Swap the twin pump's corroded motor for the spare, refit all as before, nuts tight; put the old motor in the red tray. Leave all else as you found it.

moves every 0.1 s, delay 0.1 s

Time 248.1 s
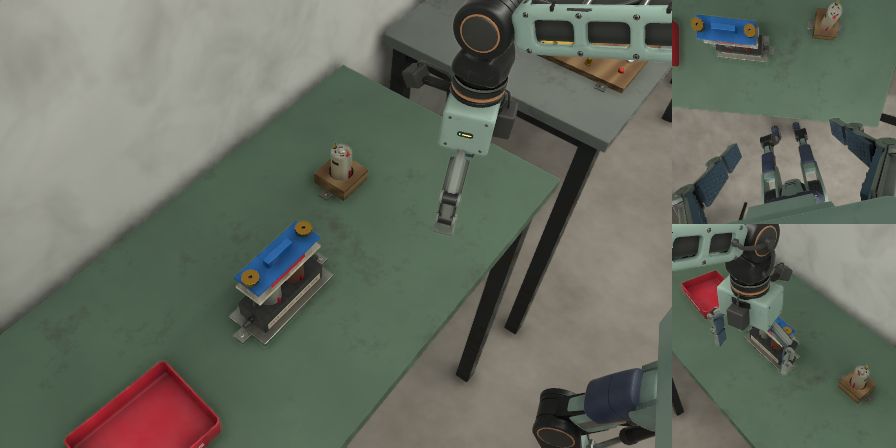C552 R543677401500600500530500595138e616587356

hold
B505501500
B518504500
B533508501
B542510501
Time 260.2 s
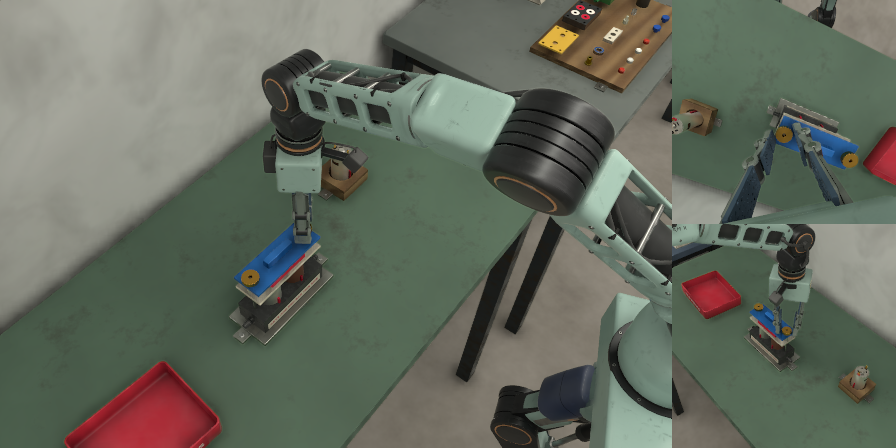C552 R489710412499600500489500401032e550612355

R501500500500501499500
hold
hold
R501500500500496500490
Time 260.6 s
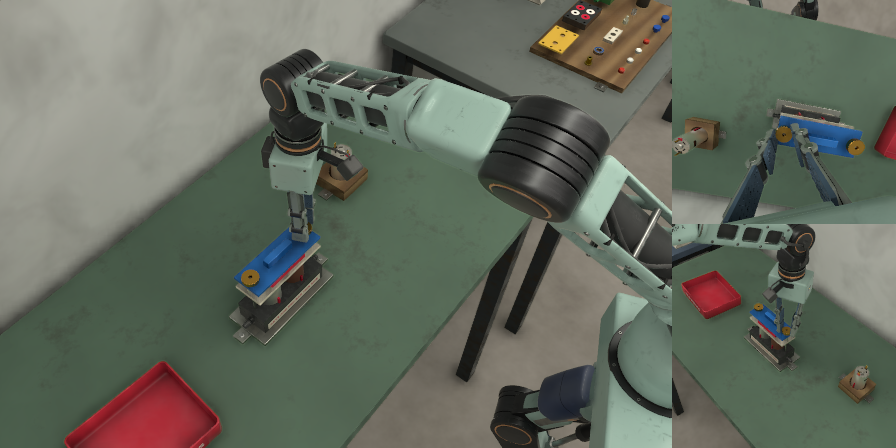C552 R489710412500600500479500402025e549612354

R501500500500475500500
R501500500500453500500
R501500500500442500500
R501501500500440500500
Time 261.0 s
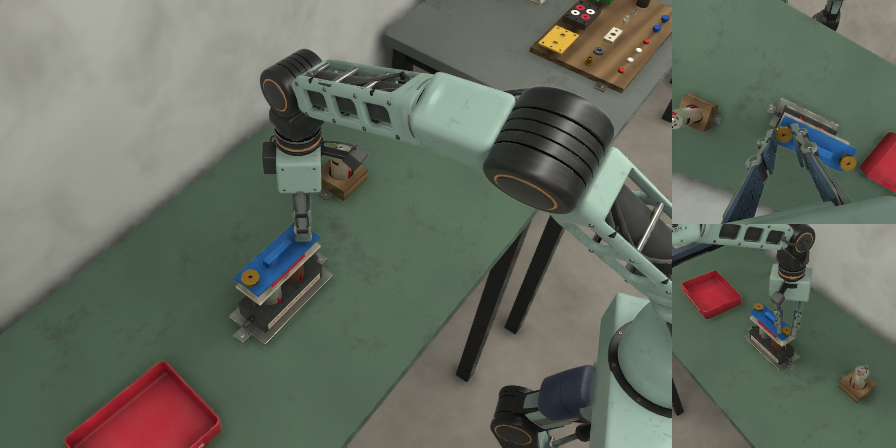C552 R489710412500600500515500401025e551611357

R501501500500441500500
R501501500500440500500
R501501500500440500500
R501501500500440500500
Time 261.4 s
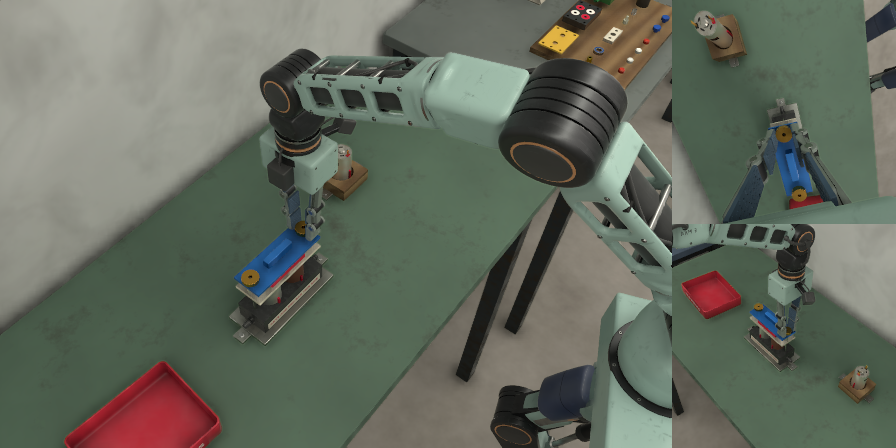C552 R489709412500600500586500449025e555608362

R501501500500440500500
R501501500499441500500
R501501500499441500500
R501501500500440499500
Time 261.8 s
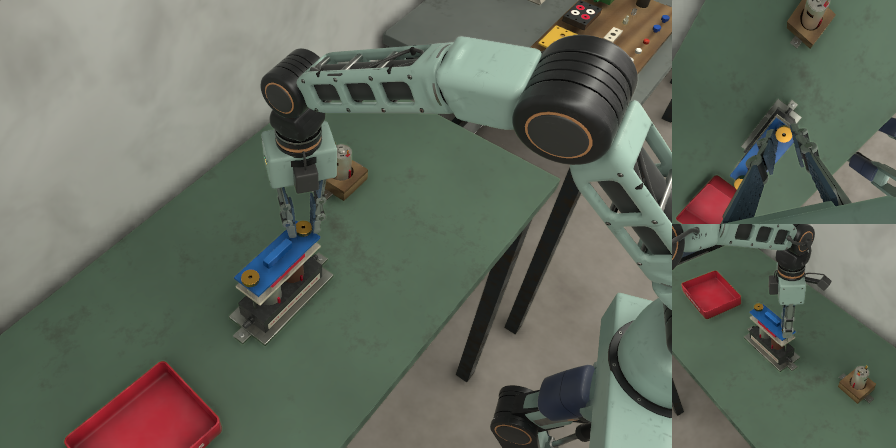C552 R489709412500600500593500536025e558606368

R501501500500440499500
R501501500500441499500
R501501500500442499500
R501501500500440499500
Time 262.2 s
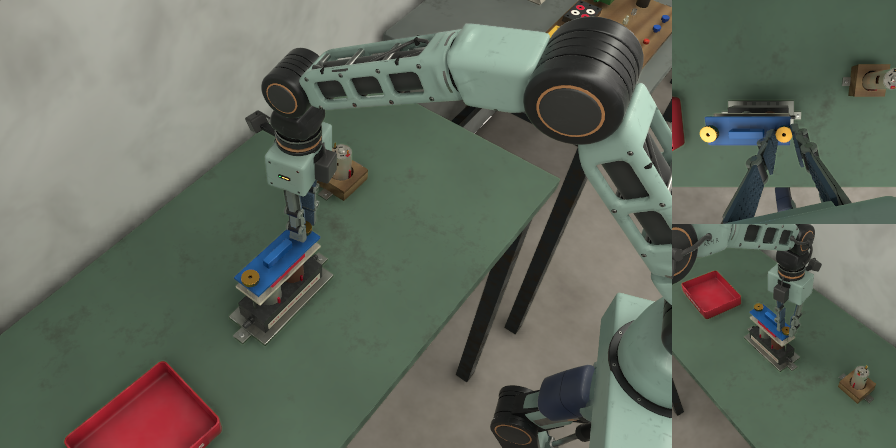C552 R489709412499600500530500595025e561605374

R501501500500441499500
R501501500500441500500
R501501500500441500500e504501509
R501501499500441500500
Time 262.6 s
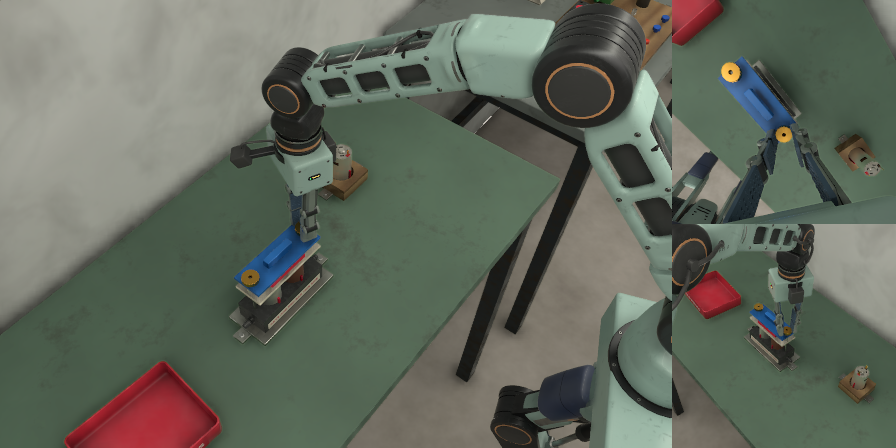C552 R489709412500600500444500583025e564605380

R501501499500441500500
R501501499500441500500
R501501499500442500500
R501501499500441499500
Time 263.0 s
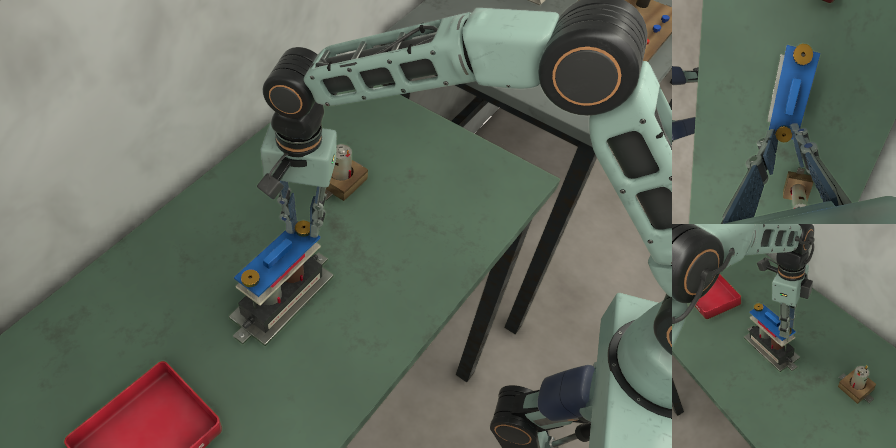C552 R489709412500600500400500508025e566606384

R501501499499441499500
R501501499499444499500
R501501499500465499500
R501501499500488500500
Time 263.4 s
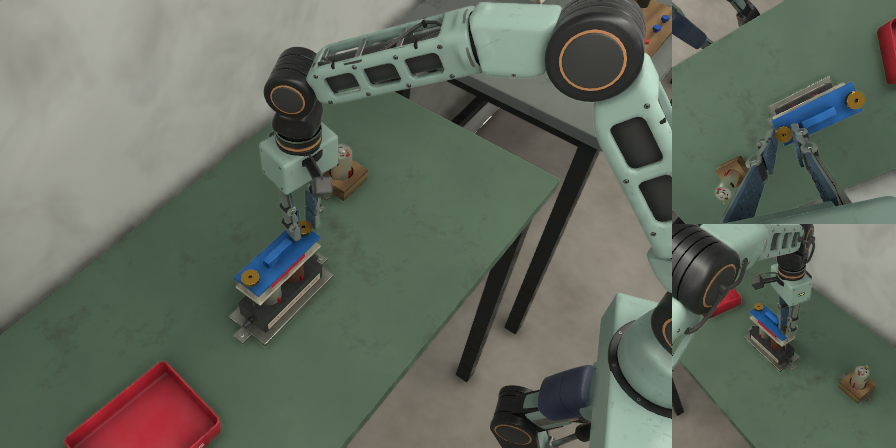C552 R489709412500600500430500429025e568607390

hold
hold
R501501499500500499510
R501501499500500499507
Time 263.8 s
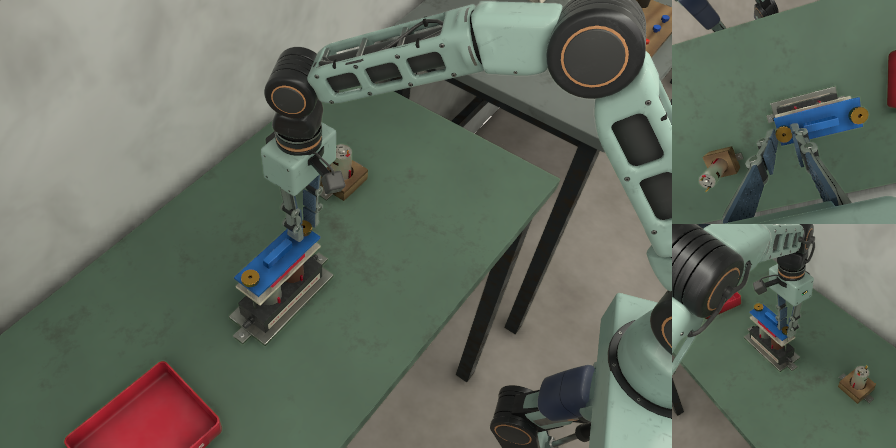C552 R489709412500600500438500421025e569607391

hold
R499500500500501500500
R499500500500505500500
R500500500500525500500
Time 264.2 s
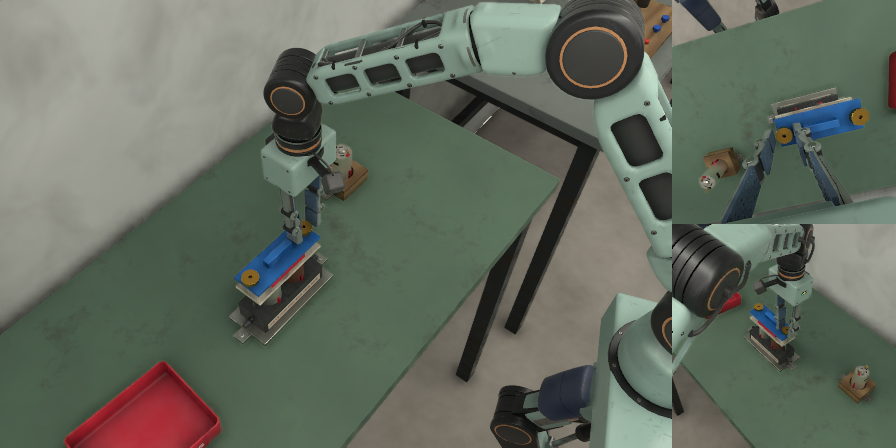C552 R489709412500600500438500422032e568608391

R500500500500547500500
R500500500500557500500
R500500500501559500500
R500500500501559500500
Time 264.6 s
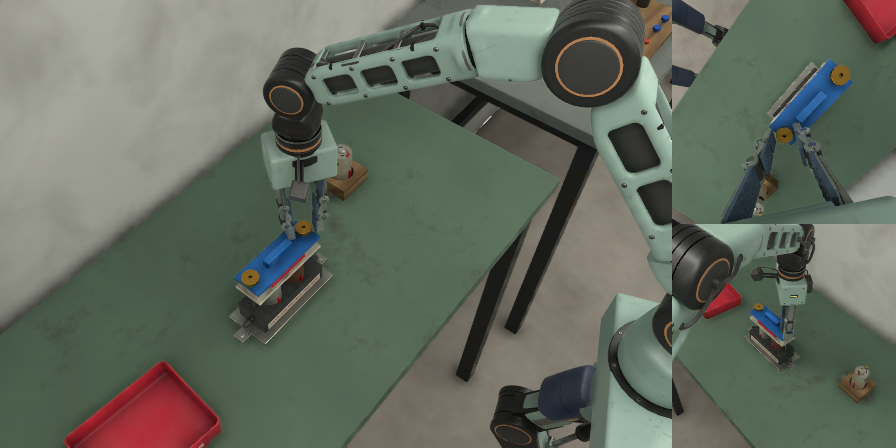C552 R489709412500600500402500480032e567607387

R500499500500559500500
R500500500500559500500
R500500500500559500500
R499500500500559500500
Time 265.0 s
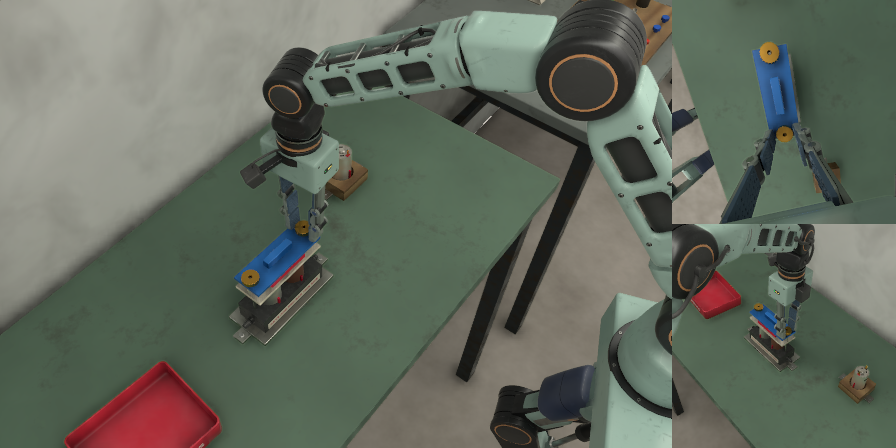C552 R489709412500600500423500564032e564606381

R500500500500559500500
R500500500500559500500
R500500500500559500500
R500500500500560500500
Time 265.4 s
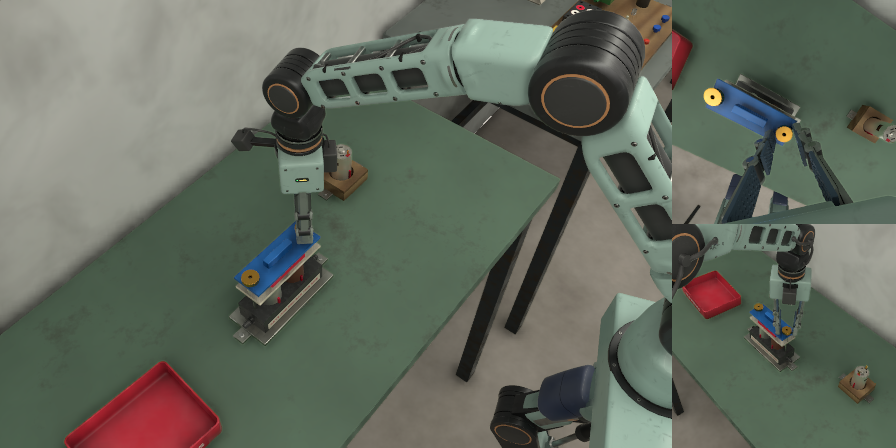C552 R489709412499600500503500600032e562606376

R500500500500559499500
R500500500500559499500
R500500500501558500500
R500500500501559500500
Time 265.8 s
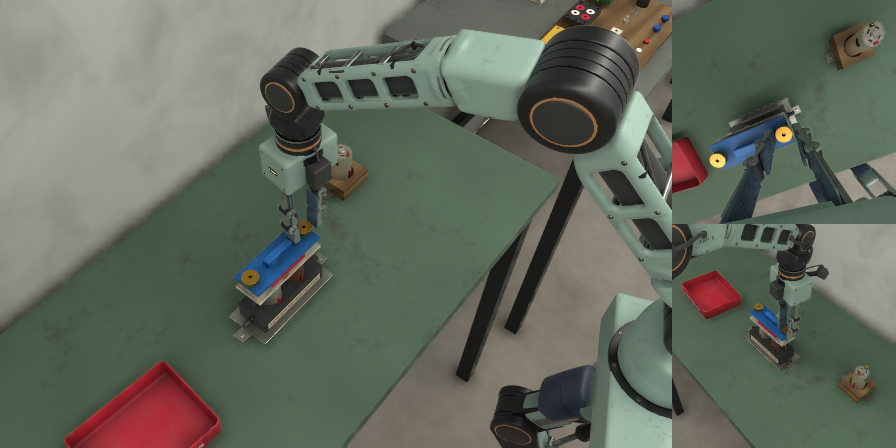C552 R489709412500600500580500560032e559606371

R500500500500559500500
R500500501500558500500
R500500500500559500500
R500500500500560500500
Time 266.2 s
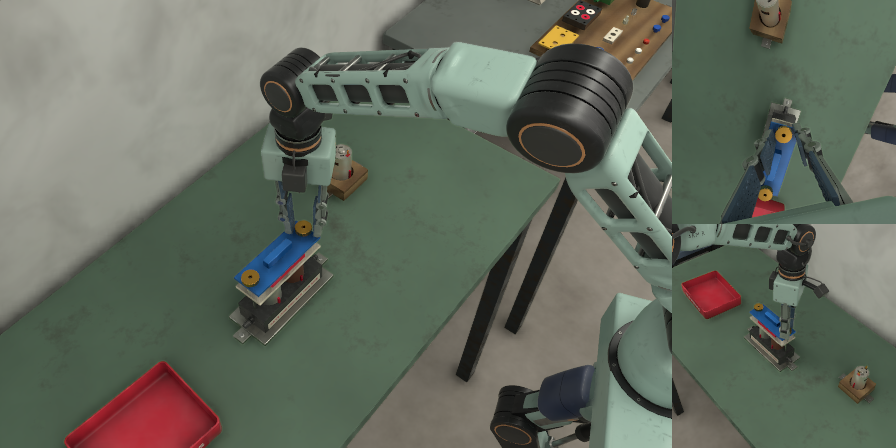C552 R489709412500600500597500476032e556607365

R500500500501560500500e491505484
R500500500501559500500
R500500499500558500500
R500500501500559500500
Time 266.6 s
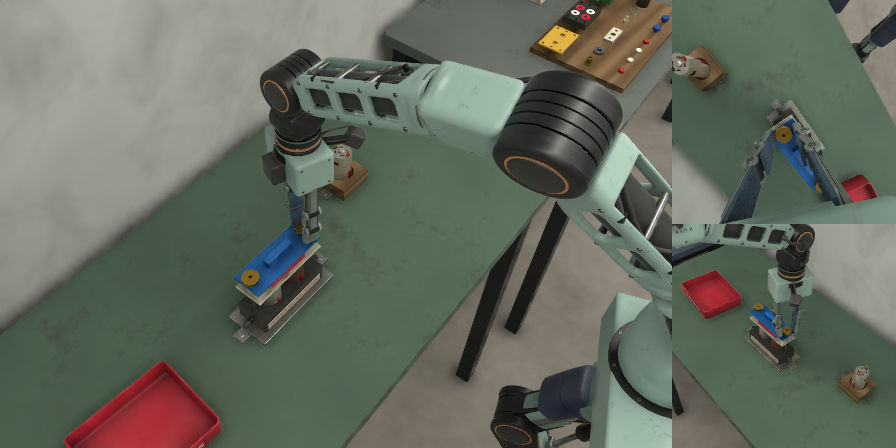C552 R489709412500600500541500409032e553610359

R500500501500555500485
R500500499500535500500
hold
hold
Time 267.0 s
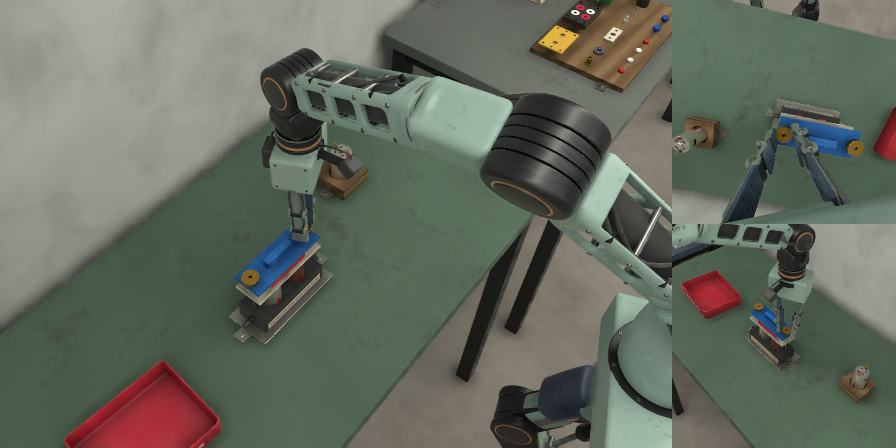C552 R489709412500600499479499402026e550612355

hold
hold
R500500500501496500500
R500500500500476500490
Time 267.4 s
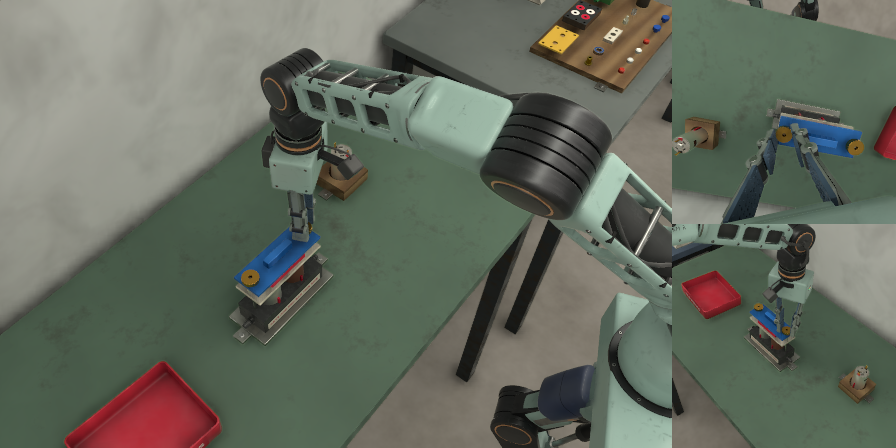C552 R489709412500600500480500402025e550612355

R500500500500453500500
R500500500500443500500
R500500500500442500500
R500500500500441500500
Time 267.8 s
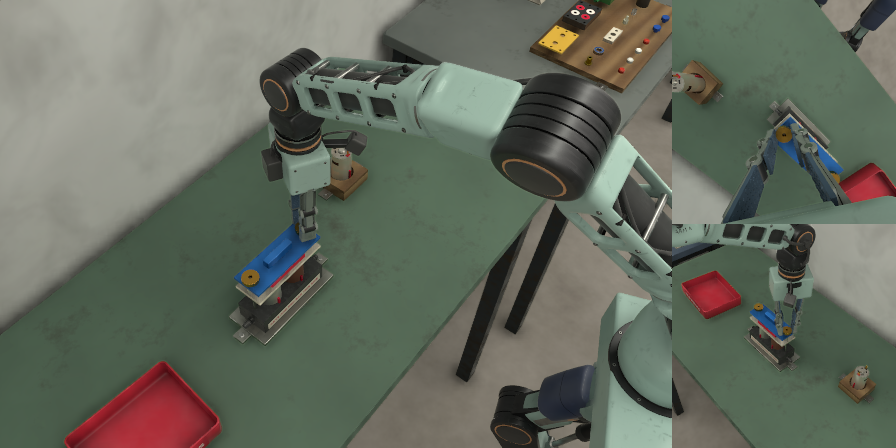C552 R489709412500600500547500412025e552610359

R500500500500441500500
R501500500500441500500
R501500500499442500500
R501500500499441500500
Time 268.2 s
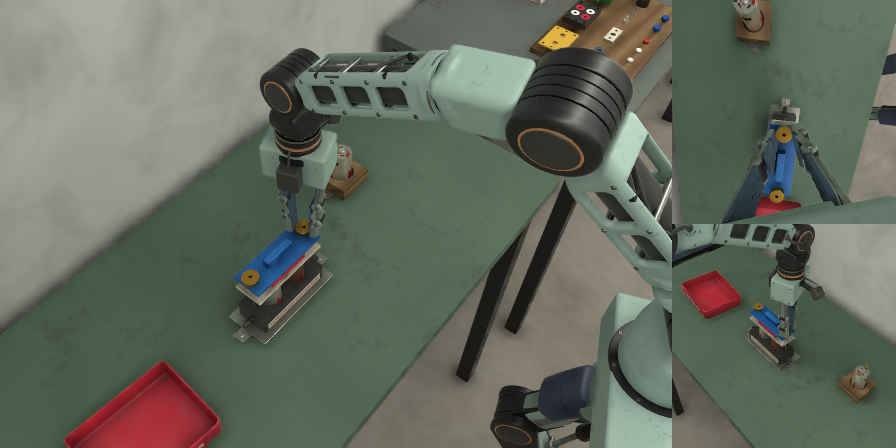C552 R489709412500600500598500482025e556607364

R501501500499441500500e505498510
R501501499500440500500
R501501499500441499500
R501501500499442499500
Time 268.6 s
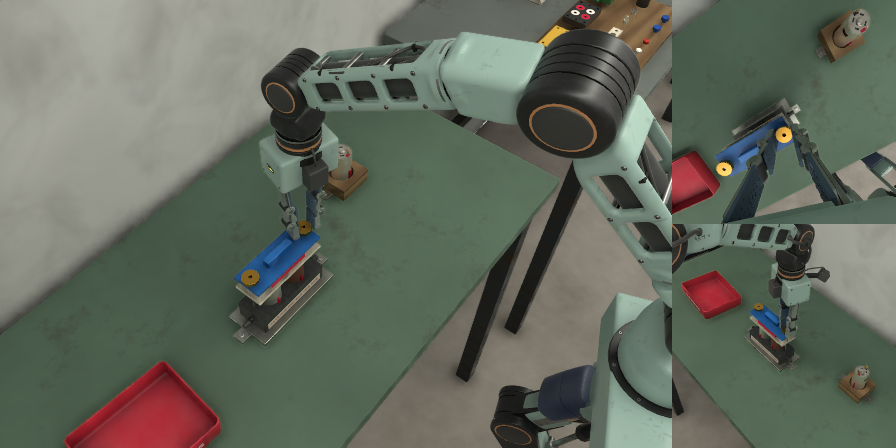C552 R489709412499600501575500566025e559606369

R501501500499441499500
R501501500500441499500
R501501500500441499500
R501501500500442499500
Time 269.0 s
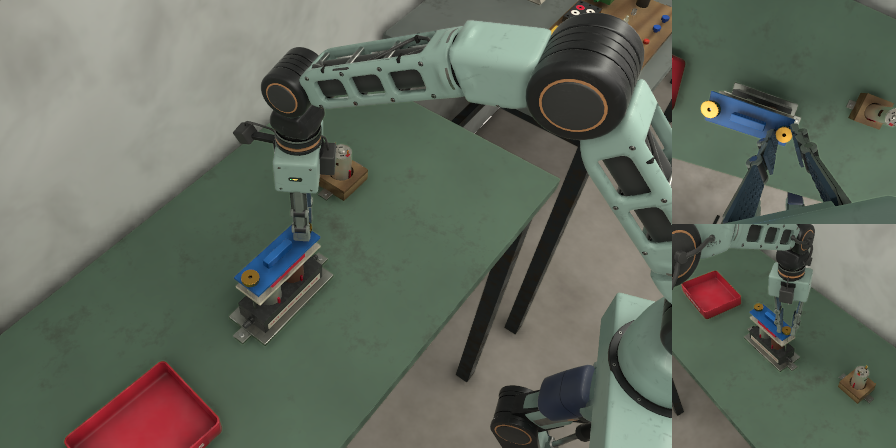C552 R489709412500600500496500600025e561605375

R501501500500442500500
R501501500499441500500
R501501500499440500500
R501501500500441500500
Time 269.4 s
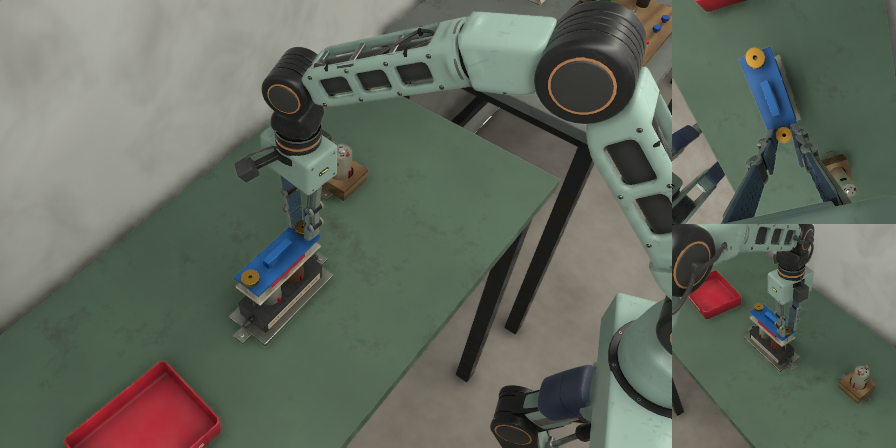C552 R489709412500600500419500559025e564605380

R501501500500441499500
R501501500500441499500
R501501500499442499500
R501501500499442499500
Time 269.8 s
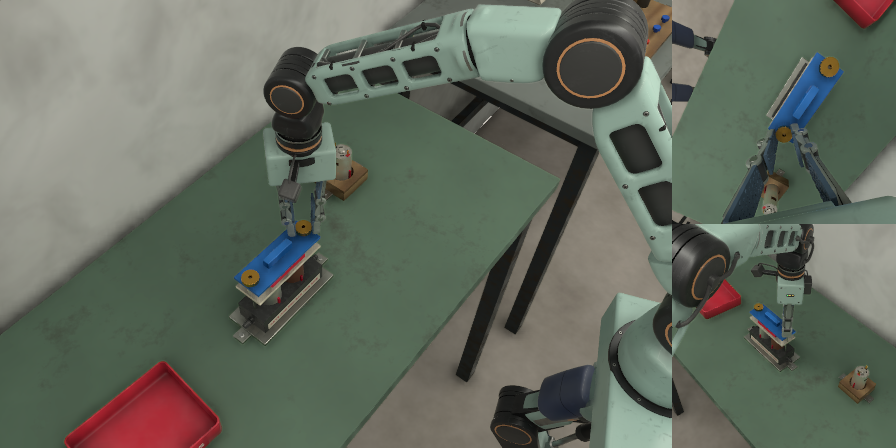C552 R489709412499600500403500474025e567606386

R500501500500445499500
R500501499500466500500
R500501499500488500500
hold
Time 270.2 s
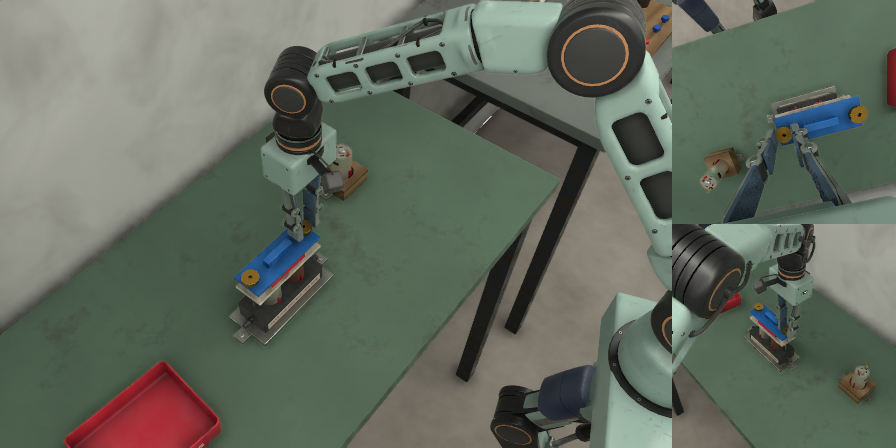C552 R489709412500600500438500422025e569607391

hold
R500501499500500500510
R500501499500500500508
R500500500
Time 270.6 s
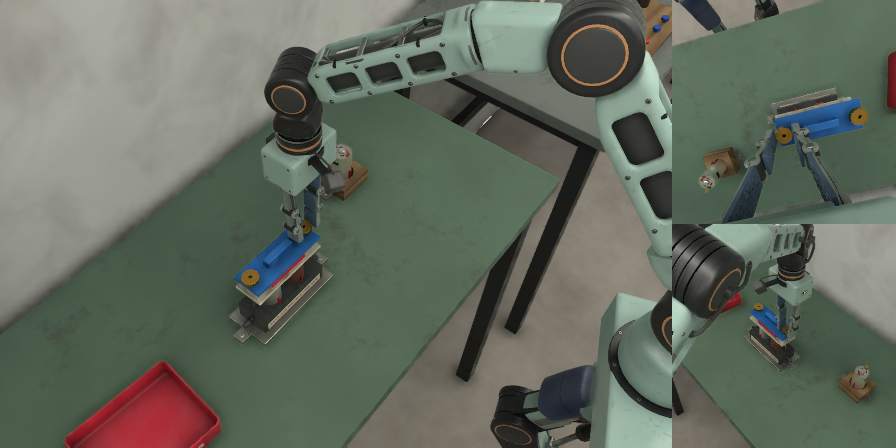C552 R489709412500600500438500421033e569608391

hold
R500500501500514500500
R500500500500538500500
R499500500500553500500
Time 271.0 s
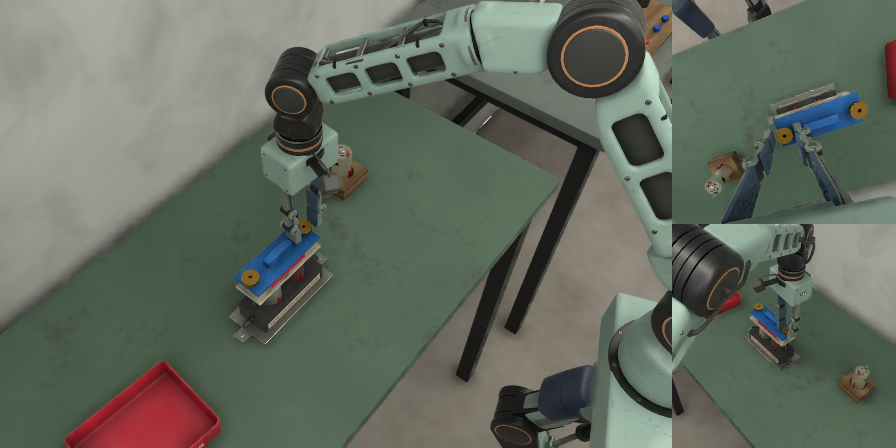C552 R489709412500600500426500433033e569607391

R500500500500558500500
R500499500500559499500
R500499500500559499500
R499500500501559500500
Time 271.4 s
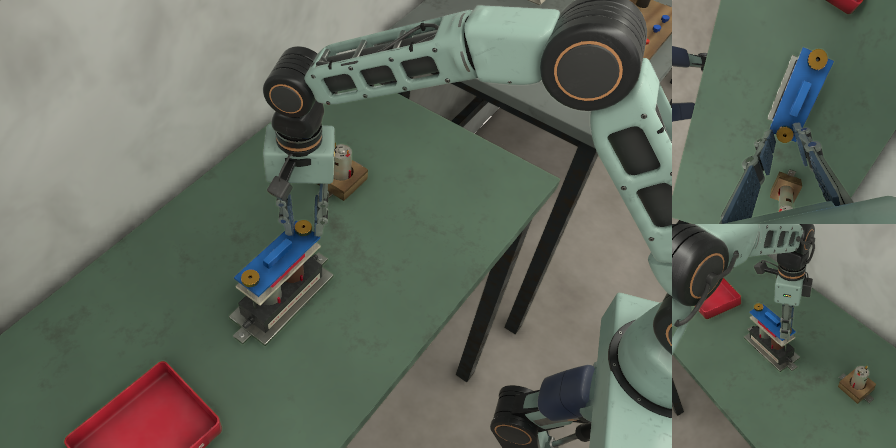C552 R489709412500600499401500514033e566606385

R500500500501559500500
R500500500500560500500
R500500500500559500500
R500500500500559500500
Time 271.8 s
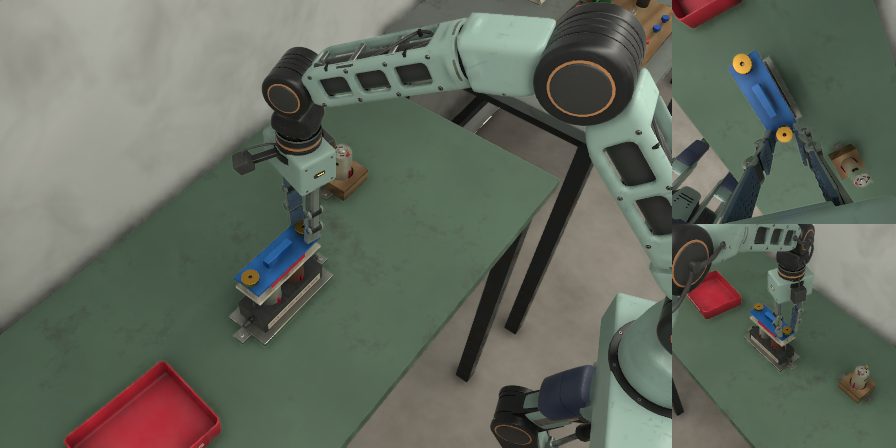C552 R489709412500600500449500586033e564605380

R500500500500559500500
R500500500500559500500
R500500500500558500500
R500500500500559500500
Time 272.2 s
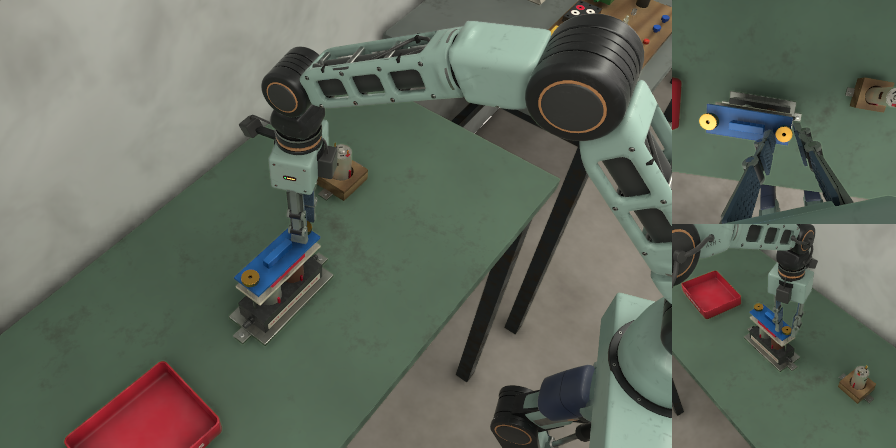C552 R489709412500600500536500593033e561605374

R500500500500559500500
R500500500500560500500e491503484
R500500500500559499500
R500500500500558499500
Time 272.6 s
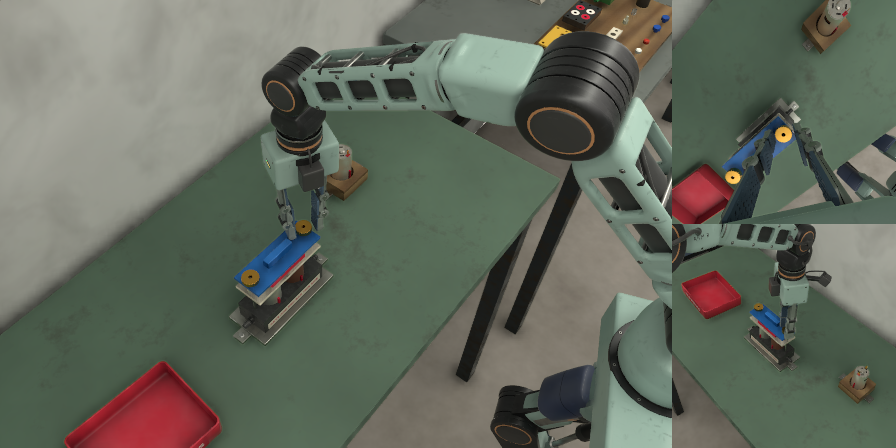C552 R489709412500600500595500530033e558606368

R500500501501558500500
R500500500501560500500
R500500499500559500500
R500500500500559500500
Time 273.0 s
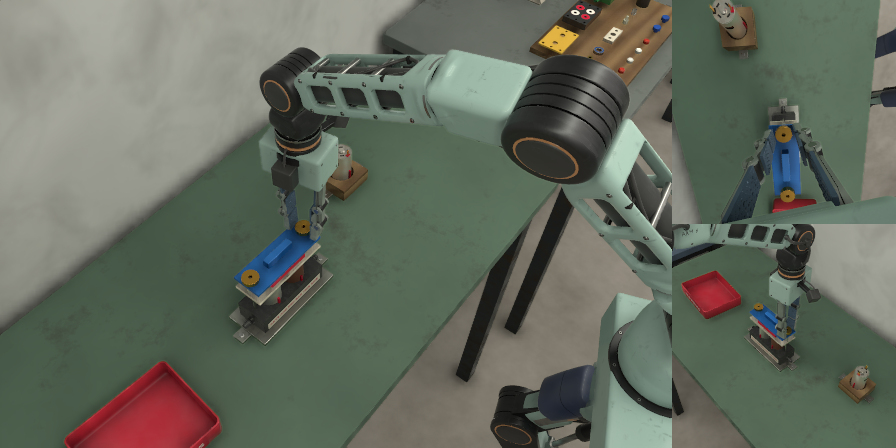C552 R489709412500600500583500445033e555608362

R500500500500558500500
R500500500501559500500
R500500500501559500500
R500500500500545500485
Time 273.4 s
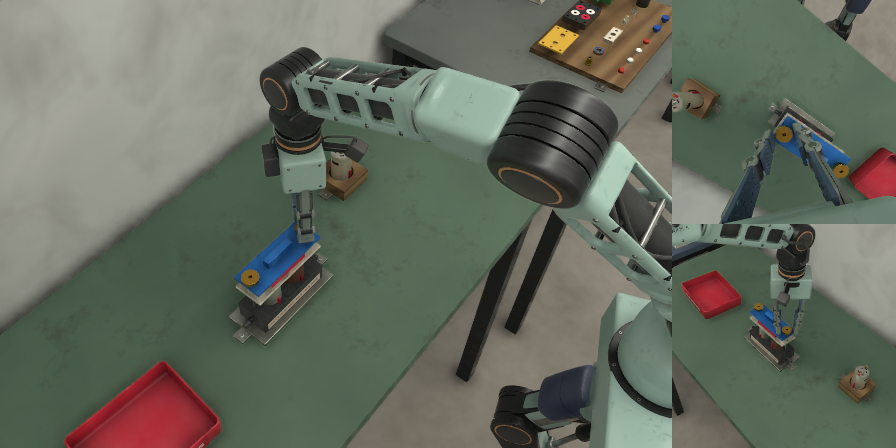C552 R489709412500600500509500400033e551611357

R500500500500522500500
R500500501500506500500
hold
hold
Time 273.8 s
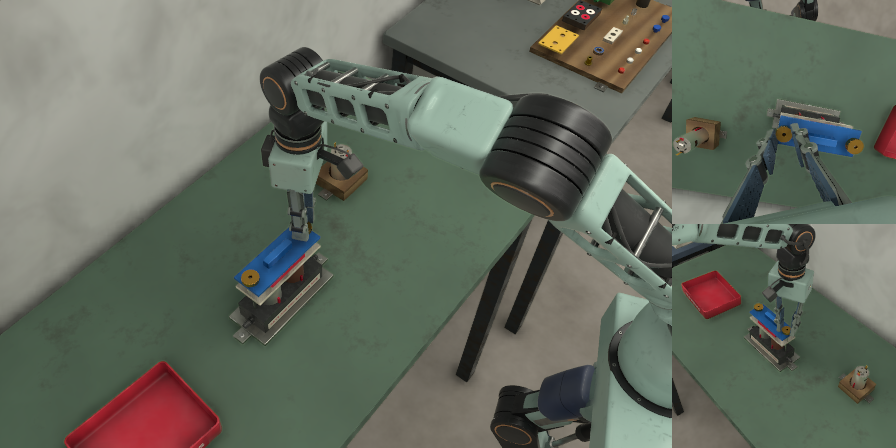C552 R489709412500600500478500402025e550612354

hold
R500500500500486500490
R500501500500463500500
R500501500500447500500
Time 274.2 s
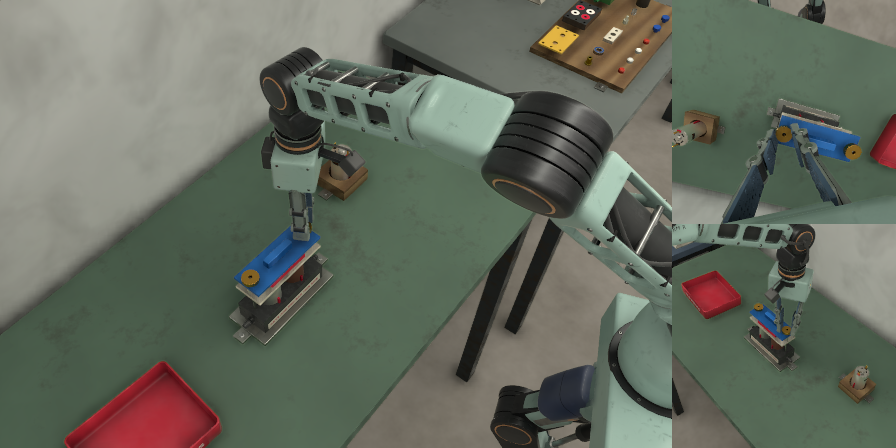C552 R489709412500600500494500400025e550612355

R500501500500441500500
R501501500500441500500
R501501500500441500500
R501501500500442500500
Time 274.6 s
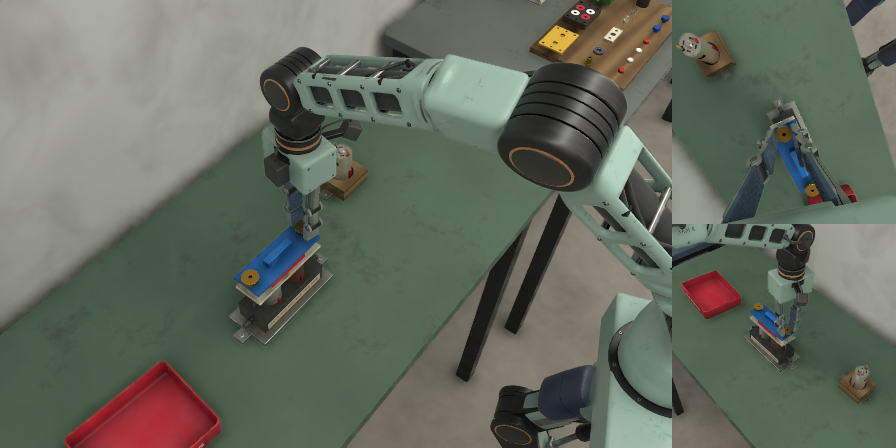C552 R489709412500600500573500432025e554609361

R501501500500441500500
R501501500500441500500
R501501500499441499500
R501501500499441499500
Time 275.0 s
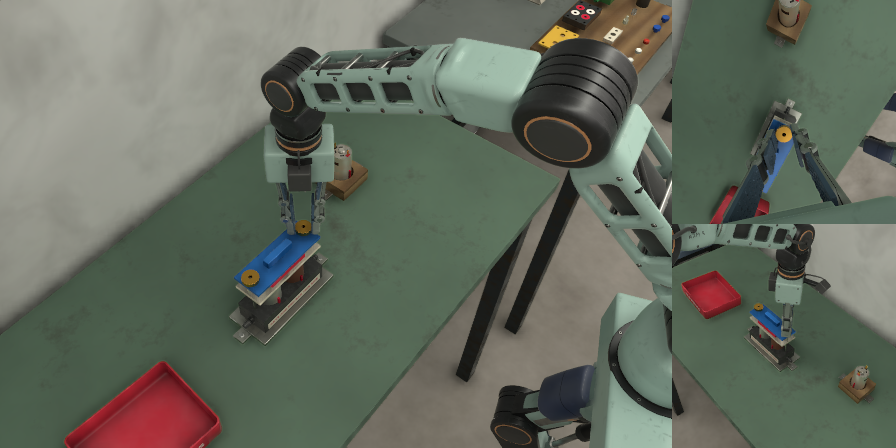C552 R489709412500600500599500515025e557606366

R501501500500441500500
R501501500500440500500
R501501500500441499500
R501501500500442499500e503500509
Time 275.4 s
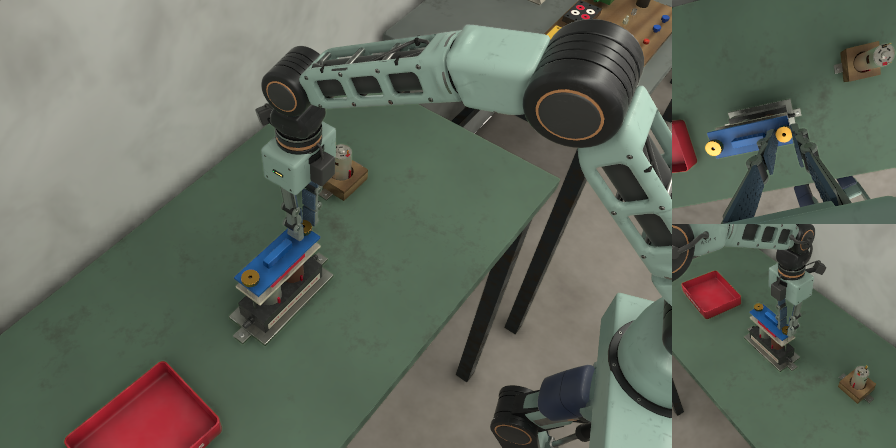C552 R489709412499600500550500587025e560605372

R501501500500441499500
R501501500500440499500
R501501500500441499500
R501501500500441500500
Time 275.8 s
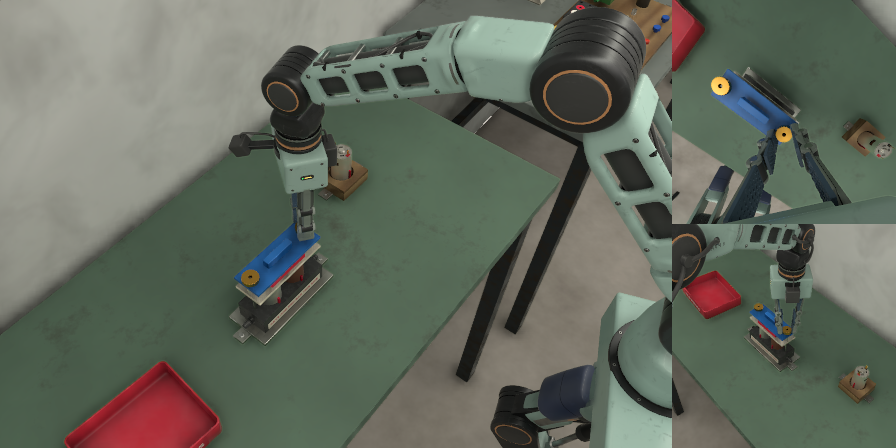C552 R489708412500600500463500593025e562605377

R501501500500441500500
R501501500500441499500
R501501500500441500500
R501501500500441500500
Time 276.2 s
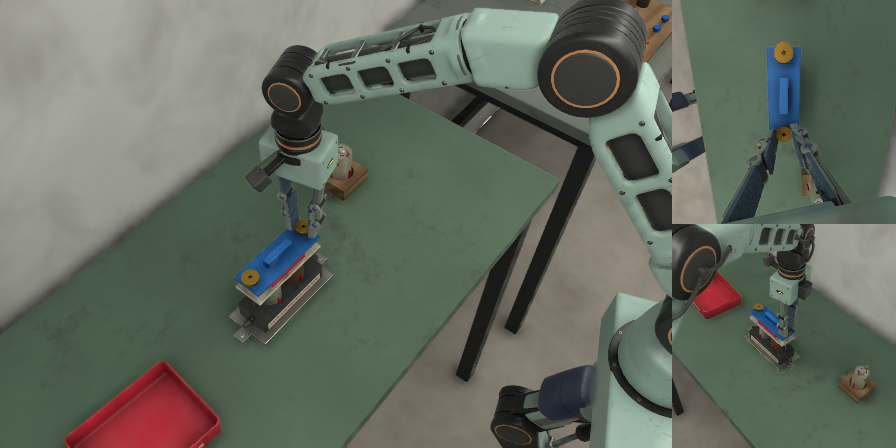C552 R489708412500600500404500529025e565606382

R501501500500441499500
R501501499500441500500
R501501499500442500500
R500501499500455499500
